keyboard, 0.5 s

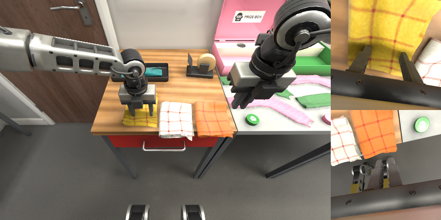R 198 299 255, 0 100 9, 100 0 1, 11. L -86 435 328, 0 100 0, 100 0 1, 56. Base. Head 0 52. Camera 1251, 0 79 62, 100 0 0

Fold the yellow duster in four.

L> a3 s26
